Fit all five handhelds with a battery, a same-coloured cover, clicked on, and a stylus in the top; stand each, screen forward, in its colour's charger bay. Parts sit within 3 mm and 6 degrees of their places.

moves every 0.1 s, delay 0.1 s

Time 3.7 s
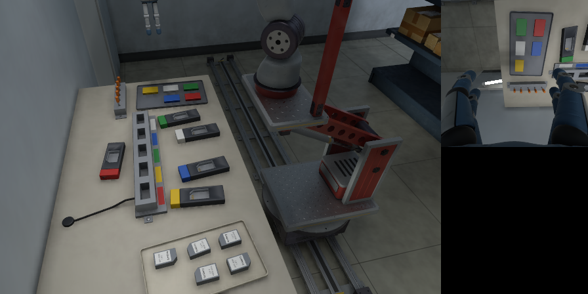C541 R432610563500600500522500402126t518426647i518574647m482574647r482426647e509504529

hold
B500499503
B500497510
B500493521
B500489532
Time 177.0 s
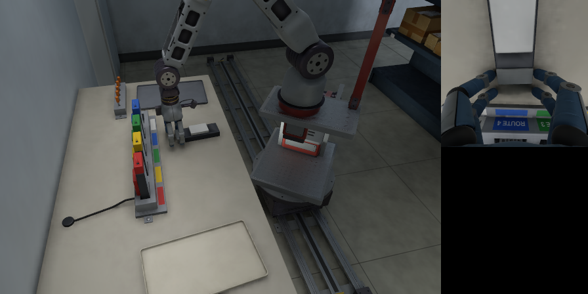C541 R457678473500600500528500404061t518462646i518538647m482538646r482462647e507535486

Rt500504499i500493499m500493499r500507499
Rt500508499i500487498m500488498r500512498
Rt500512498i500482497m500484497r500516497
Ri500484497
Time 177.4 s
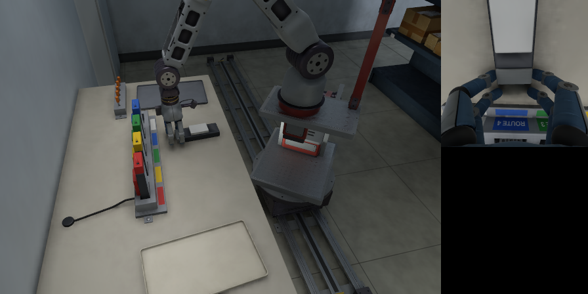C541 R457678473500600500528500404054t518465646i518535646m482528645r482472645e507535486

R500496500t500515498i500480496m500489498r500511498
R500488500t500515497m500494499
R500475500r500504499
R500463500t500513497i500481496r500500499
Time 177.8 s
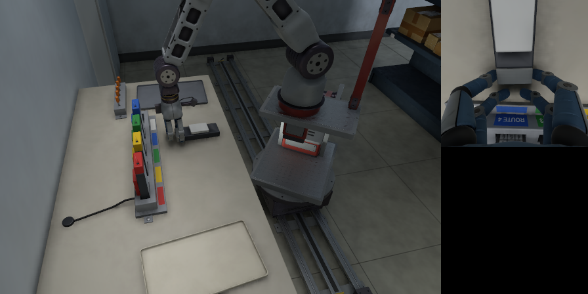C541 R457675473500600500528500404053t518466647i518535647m482516643r482484643e508534486

R500456500t500511498i500484497m500504501r500496501
R500457500t500509499i500487498m500506502r500493502
R500464500500501500500t500508499i500488498m500507502r500493502
R500471500t500509499i500486498m500503501r500497501
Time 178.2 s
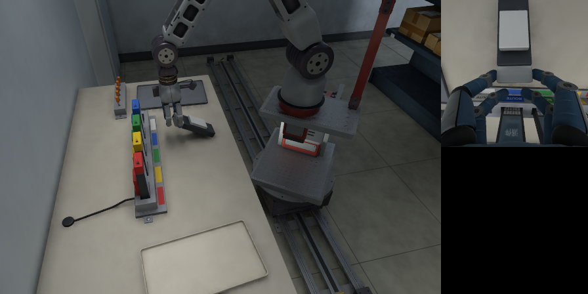C541 R457658473500600500528500404053t518466647i518535647m482520644r482480644e518526489

R500477500500500500500t500511498i500484497m500499499r500501500
R500481500t500514497i500480496m500494498r500506498
R500483500m500494498r500506498
R500483500m500496499r500504499
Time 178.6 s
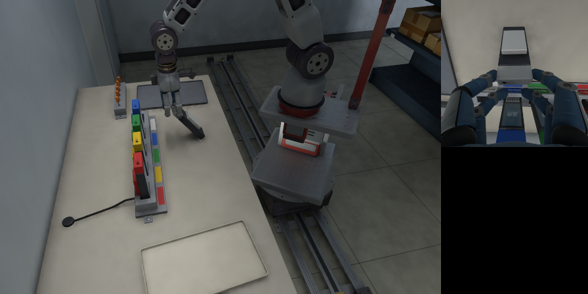C541 R457648473499600500528500404053t518466647i518535647m482518644r482481644e525522491

R499484500t500512497i500483496m500501500r500499500
R500488500t500510498i500485497m500504501r500496501
R500492500t500508498i500488498m500507502r500493502
hold
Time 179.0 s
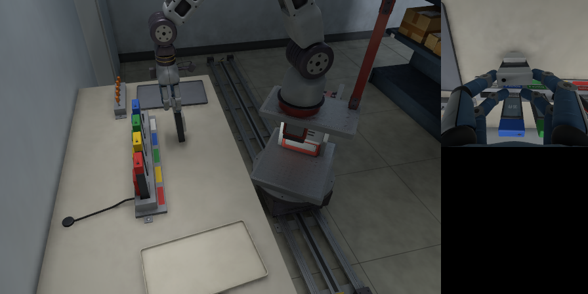C541 R457643473499600500528500404053t518466647i518535647m482519644r482481644e528520492

R500498500t500510498i500485497m500501500r500499500
Rt500514497i500481496m500494498r500506498
Ri500480495m500493498r500507498
R499496501t500523494i500467490m500483494r500517494
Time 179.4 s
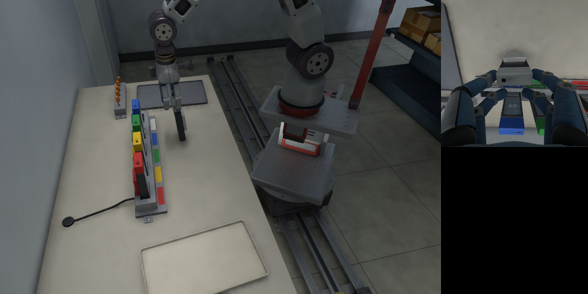C541 R457642473499600500528500404053t518466647i518535647m482519644r482481644e529520492

R498491503t500534488i500453480m500472486r500528486
R494485509m500477488r500523488
R487481518500502500500t500528491i500460485m500492497r500508497
R484482522500511500500t500522494i500467490m500500501r500500501
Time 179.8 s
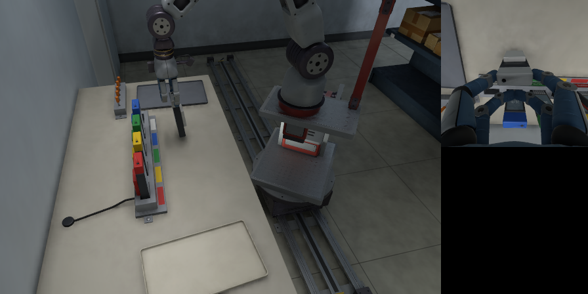C541 R455638475499600500527500404051t518467647i518534647m482505639r482495638e530519493

R486487519500526501500t500518495i500473493m500505503r500495503
R489492514500537501500t500515496i500478494m500508503r500492503
R490494512500541501500t500512497i500481496m500510503r500490503
R491495511501541502500i500482497m500509503r500491503
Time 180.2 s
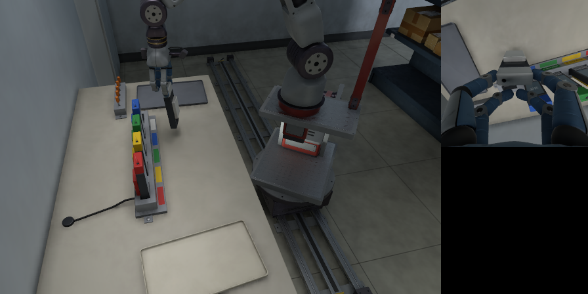C541 R449633483498600500488500401052t518467647i518535647m482511642r482489642e530519496

R492495510501541502500t500515497i500478495m500502501r500498501
R492495509501541502500t500521494i500469491m500490496r500510496
R492496508501542501500t500526492i500463487m500483492r500517492
R492496507502542501500t500525492m500487494r500513494
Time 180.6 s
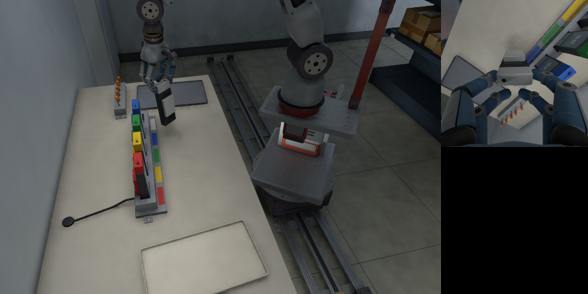C541 R446631487496600503434500425052t518467647i518535647m482511641r482489641e529519497

R491495507502541501500t501522493i500467489m500497499r500503499
R490495506501541501500t501519495i499471492m500503502r500497502
R490495506501542501500t500517496i499474493m500505503r500495503
R490495505502542500500t500515497i499476494m500506503r500494503
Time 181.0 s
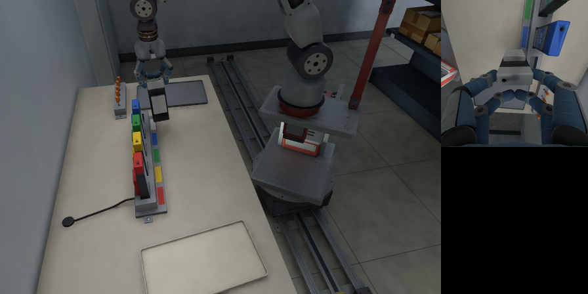C541 R442630490498600507403500476052t519467646i518535647m482508640r482492640e526521497

R489495504502541500500i499478495m500506502r500494502
R488495502502541500500t500514497
R488495501502541500500i500479495
R488495500501542500500t500517496i500475493m500498499r500502499
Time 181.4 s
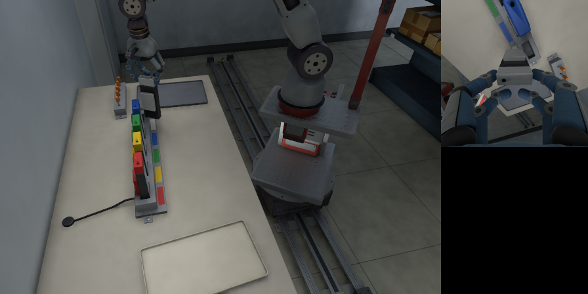C541 R437628491503599509406500535053t519466647i518535647m482514643r482486643e521524497

R487496499501542499500t500520495i500470491m500493497r500507497
R486496498501541499500t500521494i500469490m500492496r500508496
R486497497501539499500m500494498r500505498
R487498498501534499500t500520495i500472492m500499500r500500501
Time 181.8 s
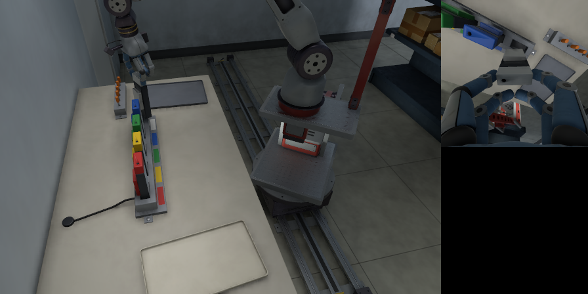C541 R432627491510599507442500582052t519466647i518534647m482508640r482492640e514528497

R489501498501527499500t500518495i500474493m500504502r500496502
R492504499500519499500t500517496i500476494m500505502r500495502
R494505499500512500500t500515496i500478494m500506502r500495501
R496506499500506500500i500478495
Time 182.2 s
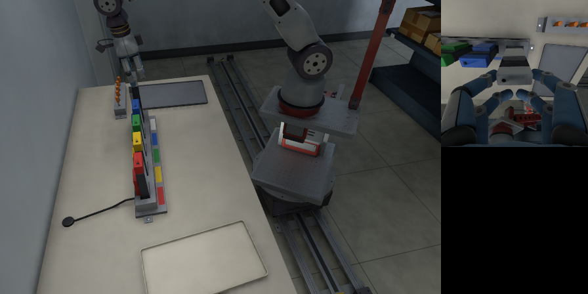C541 R428628490514599504475500597052t519466647i518535647m482511641r482489642e508532497

R498504499t500517496i500475494m500501500r500500501
R500503500t500521495i500470491m500494498r500506498
Rt500523493i500467489m500491496r500509496
R500500500
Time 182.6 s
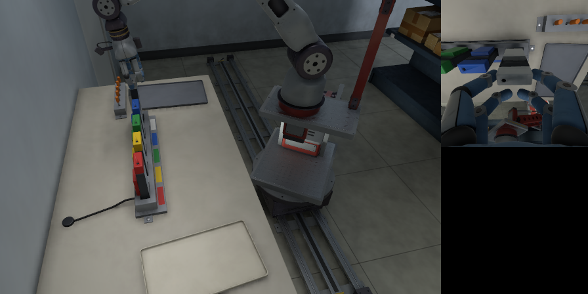C541 R427630489514599503478500598052t519467647i518534647m482510641r482490641e507533497

R499499500500500501500t500520495i500470492m500499500r500501500
Rt500518496i500473493m500504502r500496502
Rt500517496i500475493m500505502r500495502
R501500500t500515496i500477494m500506502r500494502
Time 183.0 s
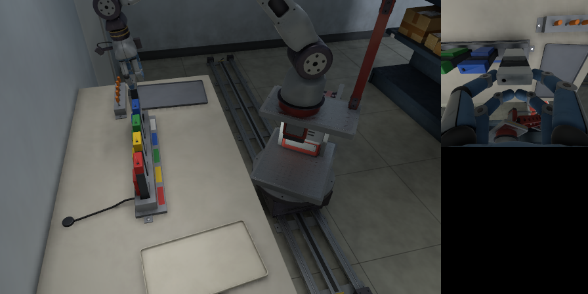C541 R427630489513599503478500598052t519467647i518535647m482509641r482491641e507533497

R502503499t500515497i500478495m500505502r500495502
R501505499t500517496i500475493m500501500r500499500
R501506500t500521495i500470491m500494498r500506498
R501507500t500522494i500468490m500492497r500508497
